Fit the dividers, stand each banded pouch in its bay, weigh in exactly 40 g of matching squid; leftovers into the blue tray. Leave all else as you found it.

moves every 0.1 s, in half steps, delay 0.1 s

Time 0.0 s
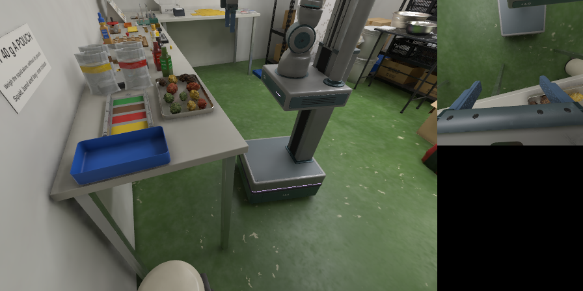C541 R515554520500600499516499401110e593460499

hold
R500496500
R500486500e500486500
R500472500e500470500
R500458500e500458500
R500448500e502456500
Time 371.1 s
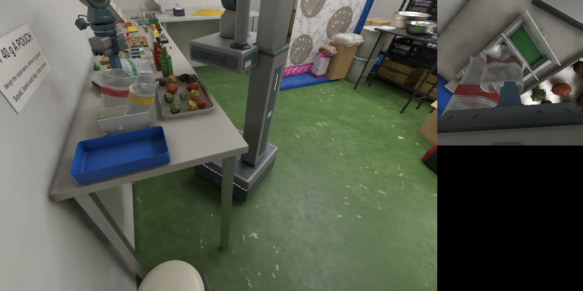C541 R417571419501600500524500597000e465466475

hold
hold
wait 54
R500510500
R500520500
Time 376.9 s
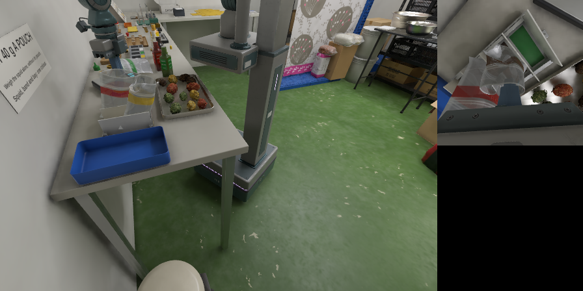C541 R417572419500600500524500597000e465466475

R500528500
R498524499500500500518
R499516498
R497506495
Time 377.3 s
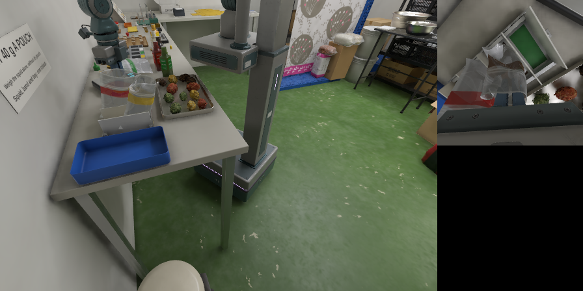C541 R416577419501600500524500597018e464469474

hold
R499500496500500500522
R499500496
hold
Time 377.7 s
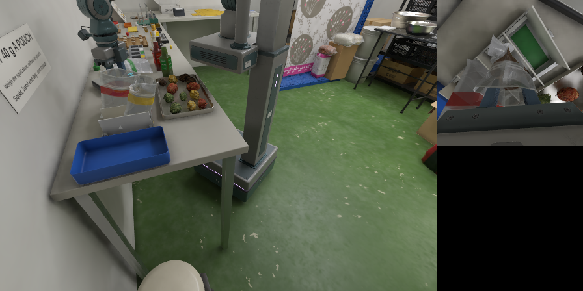C541 R416578418501600500524499597040e463470473

R499500498
R499500498
R499500498
R499500498
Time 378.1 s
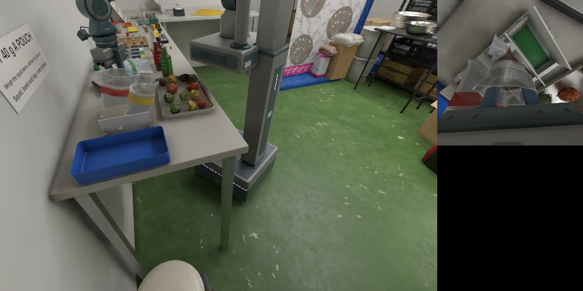C541 R416578417501600500524499597040e463471473

hold
hold
R500500500
hold
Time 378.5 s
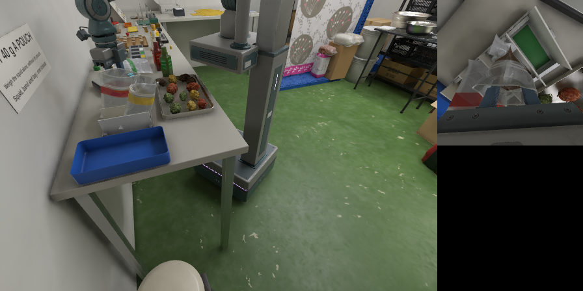C541 R416578417501600500524499597040e463471473

hold
hold
hold
hold
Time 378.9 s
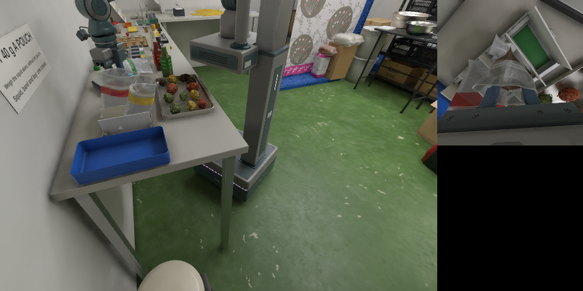C541 R416578417501600500524499597040e463471473

hold
hold
hold
hold
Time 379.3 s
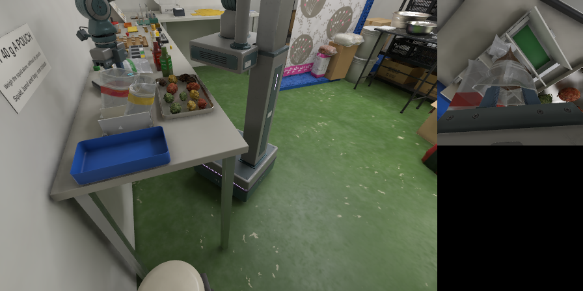C541 R416578417501600500524499597040e463471473

hold
hold
hold
hold
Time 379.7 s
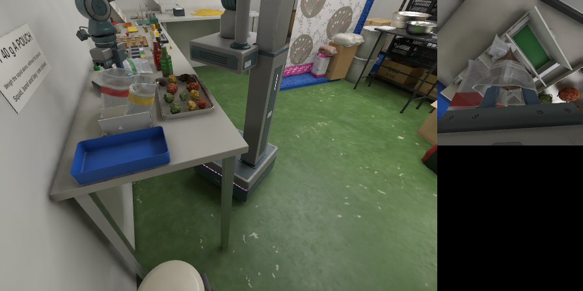C541 R416578417501600500524499597040e463471473

hold
hold
hold
hold
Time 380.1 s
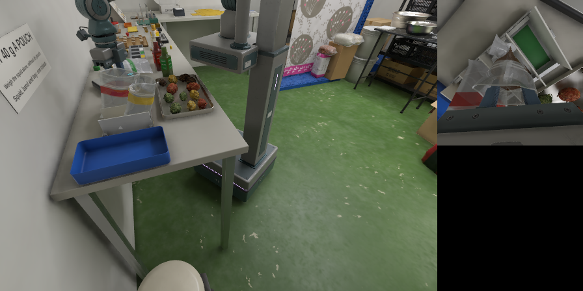C541 R416578417501600500524499597040e463471473

hold
hold
R500500500498514499472
R501500502498530501500
R501500504499538502500
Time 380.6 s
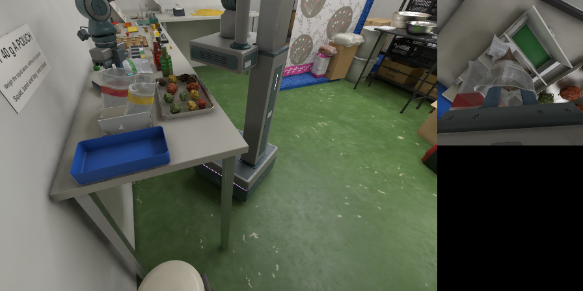C541 R416578417501600500530500595019e463471473

R499500504500538500500
R499500502500538500500
R499500502500538500500e514500487
R502498501500538500500
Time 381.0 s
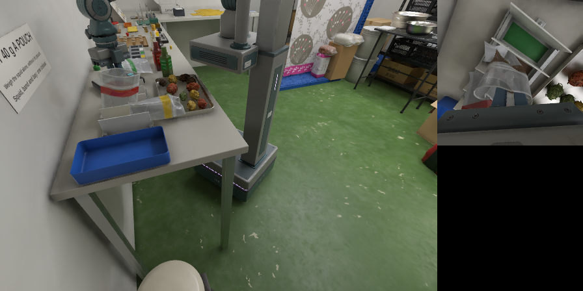C541 R415578417500600500554500584012e464470471

R502500501500540500500
R499500502500540500500
R499500502500540500500
R499500502500540500500
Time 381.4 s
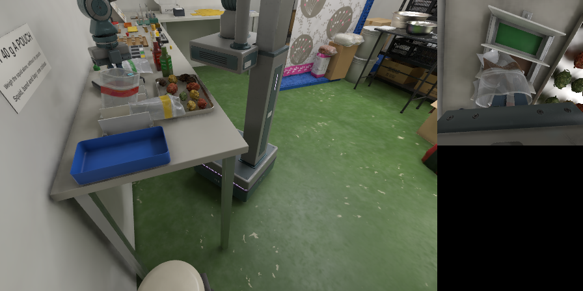C541 R415578417500600500576500565012e467470469

R502500501500540500500
R501500502500540500500
R501498502500540500500
R499498502500540500500
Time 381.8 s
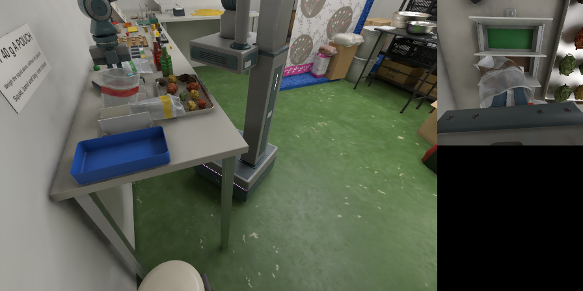C541 R416578418500600500591500541012e469470468

R500500500500538500500
R500500500500538500500e512504487
R499500502500540500500
R502500501500540500500
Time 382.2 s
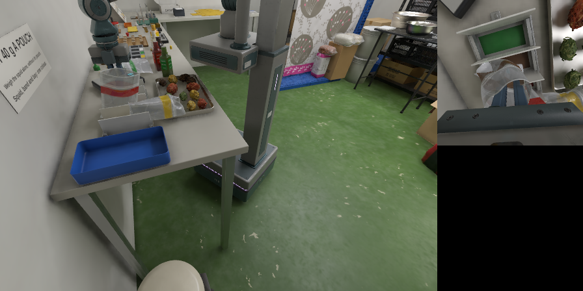C541 R415578418500600500599500515012e470471466

R501500502500538500526
R500500500500524500500
R500500500
hold
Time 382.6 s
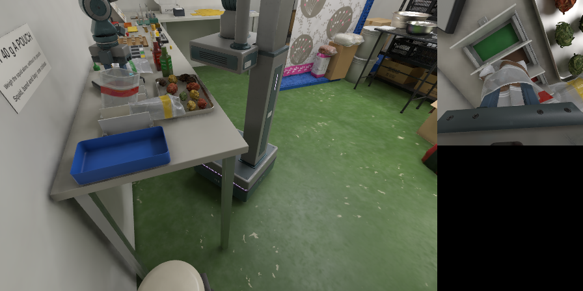C541 R415578418500600500600500493038e472471464

hold
hold
hold
hold
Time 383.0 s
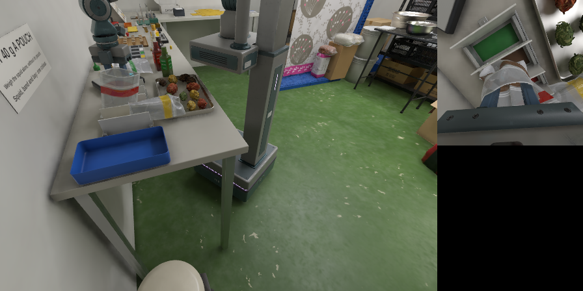C541 R415578418500600500600500493038e472471464

hold
hold
hold
hold
R500500500500498500510
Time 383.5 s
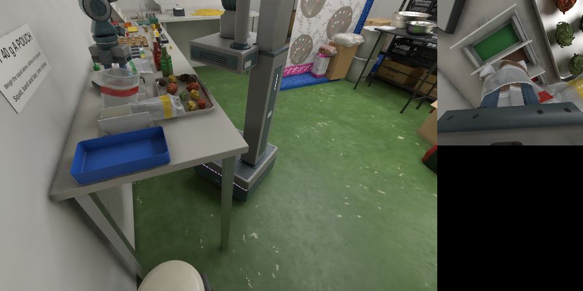C541 R415578418500600500600500493038e472471464

R499498502500486500500
R499498504500476500518
R499498504500480500500
R500500500
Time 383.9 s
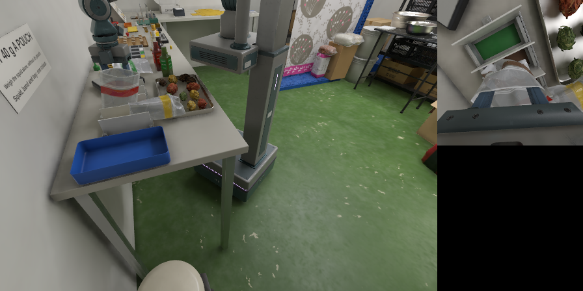C541 R415578418500600500600500502058e472471465

hold
hold
hold
hold
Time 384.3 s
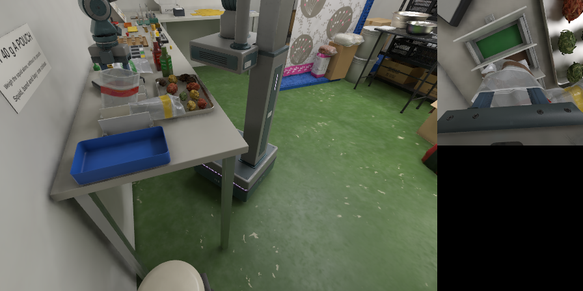C541 R415578418500600500600500506058e471471465

hold
hold
hold
hold
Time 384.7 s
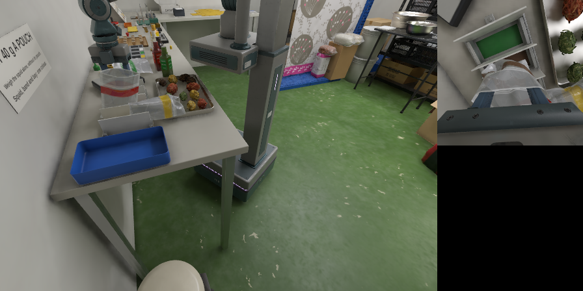C541 R415578418500600500600500505058e471471465

hold
hold
hold
hold
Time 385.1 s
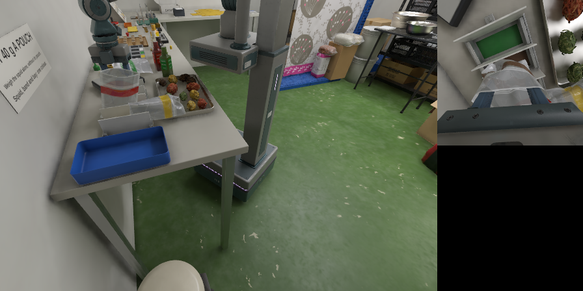C541 R415578418500600500600500505058e471471465

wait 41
R500498500500500500507
hold
hold
hold
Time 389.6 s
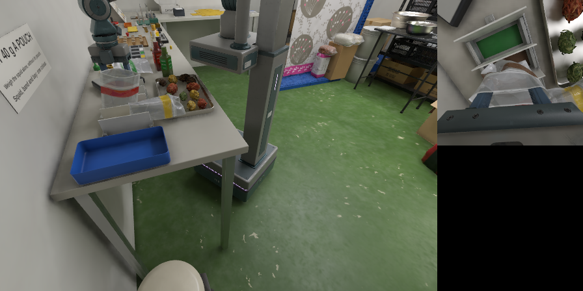C541 R415578418500600500600500505062e471471465

R501494502500498500500
R501478502500492500500
R501464502498488499500
R501458502498488499500
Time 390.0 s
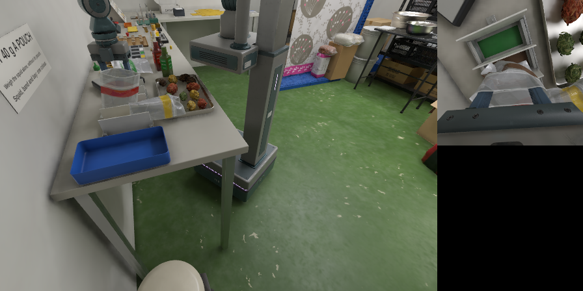C541 R415576418500600500600500508062e472470466

R501460504500488500500
R501460502500486500500
R501468502500488500500
hold
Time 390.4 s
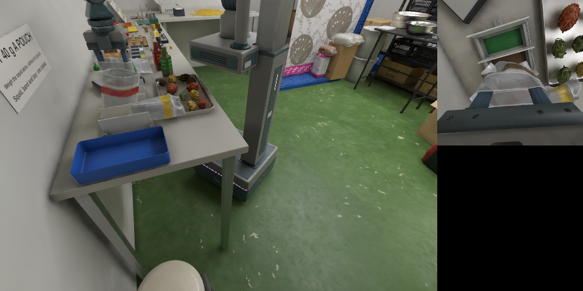C541 R415567419500600499598500518062e473465469

hold
R500500500
hold
hold
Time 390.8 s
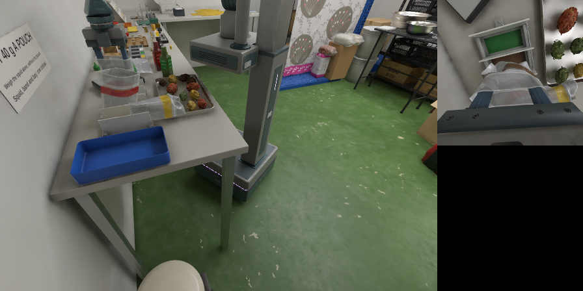C541 R415566419500600500598500519062e473464470

R500500500
hold
hold
hold
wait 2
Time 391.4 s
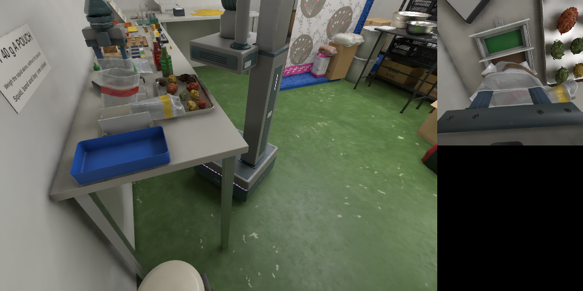C541 R415566419500600500598500519062e473464470

hold
hold
hold
hold
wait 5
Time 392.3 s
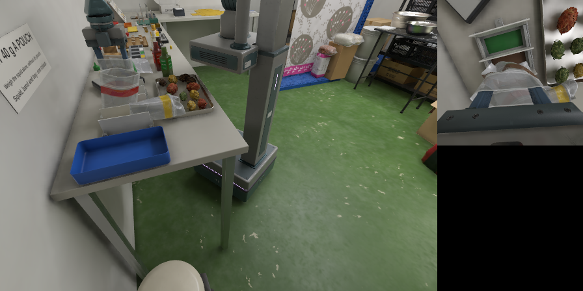C541 R415566419500600500598500519062e473464470

hold
hold
hold
hold
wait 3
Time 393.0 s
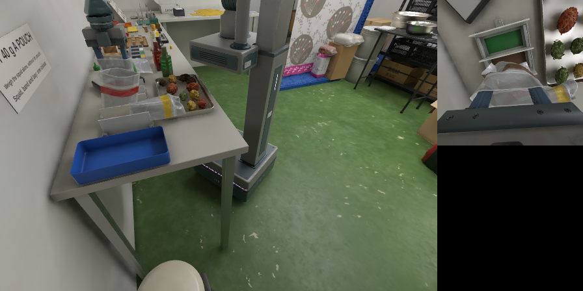C541 R415566419500600500598500519062e473464470

hold
hold
hold
hold
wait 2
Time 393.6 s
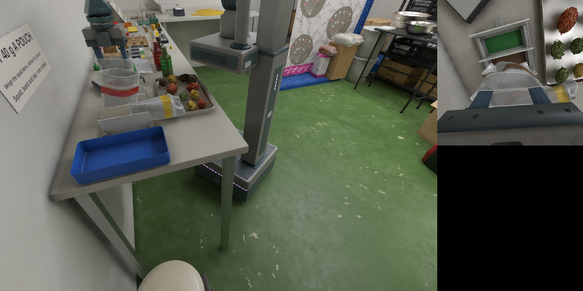C541 R415566419500600500598500519062e473464470

hold
hold
hold
hold
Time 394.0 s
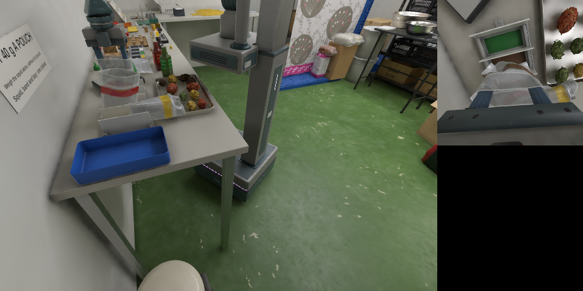C541 R415566419500600500598500519063e473464470

hold
hold
hold
hold
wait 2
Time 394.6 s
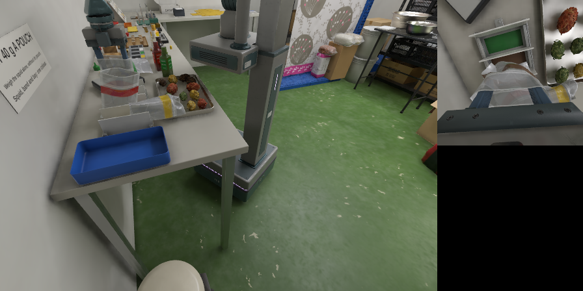C541 R415566419500600500598500519063e473464470

hold
hold
hold
hold
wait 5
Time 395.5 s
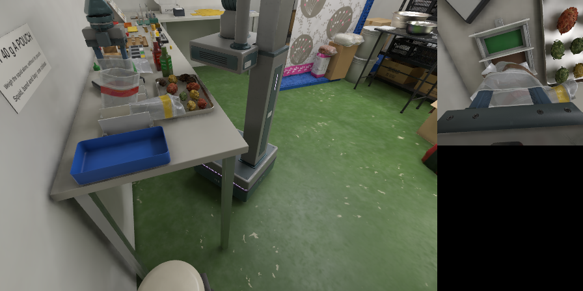C541 R415566419500600500598500519063e473464470

hold
hold
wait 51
R503514503500484500500e501504496
R507526504500470500500
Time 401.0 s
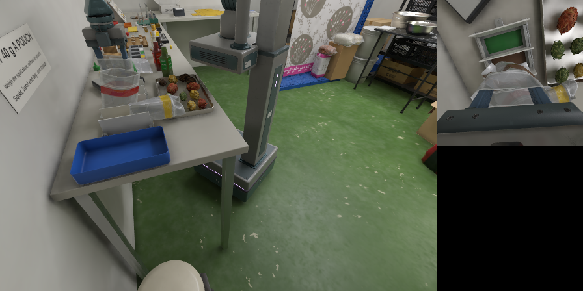C541 R415566419500600500598500520063e473464470

R508534502500472500500
R506532502500484500500
R501534502
R502532501
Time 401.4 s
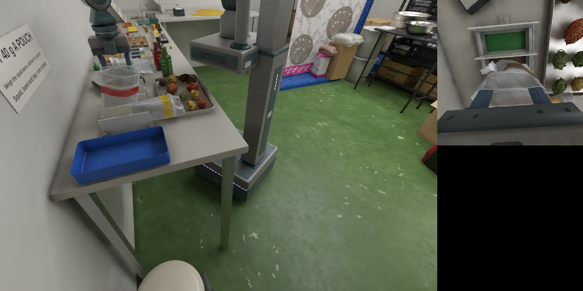C541 R417573420500600500593500536063e472466469

R500520500
hold
hold
hold
R500500500
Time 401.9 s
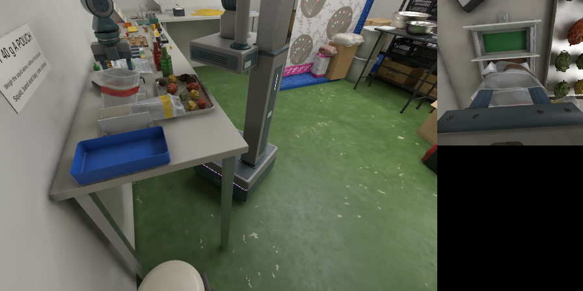C541 R417576420500600500593500536063e471468468

hold
hold
hold
hold
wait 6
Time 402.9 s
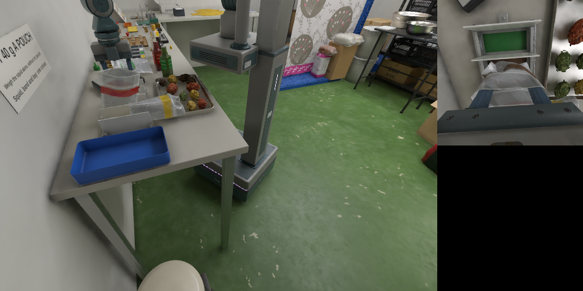C541 R417576420500600500593500536063e471468468

hold
hold
hold
hold
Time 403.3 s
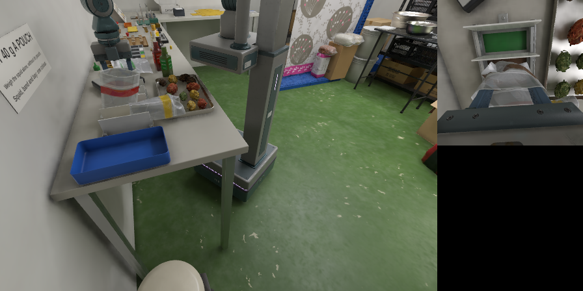C541 R417576420500600500593500536063e471468468

hold
hold
hold
hold
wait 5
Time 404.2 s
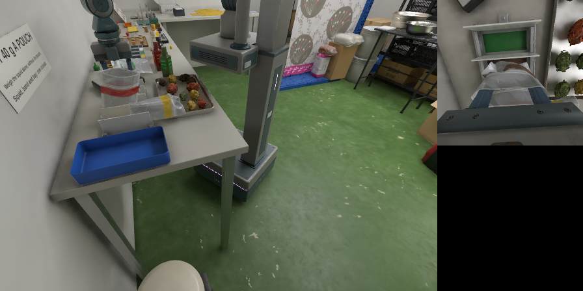C541 R417576420500600500593500536063e471468468

hold
hold
hold
hold
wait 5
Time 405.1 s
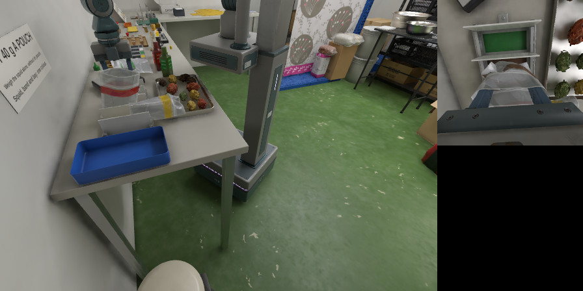C541 R417576420500600500593500536063e471468468

hold
hold
hold
hold
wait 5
